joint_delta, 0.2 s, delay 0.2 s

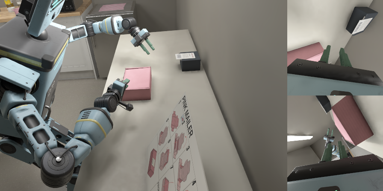R joints 80 52 -70 128 -130 13 -55, 455 -24 967, 38 92 -13, -37 2 -93, 20. L joints 93 68 -58 101 94 -54 101, 597 321 971, 53 -50 -69, 76 -8 64, 30. Torso joints 386. Base. Camera 542 -958 1537, -1 82 -57, 99 -5 -9

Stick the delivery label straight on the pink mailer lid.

R500501499500501499500500 L402401607245696611069500 B500500500
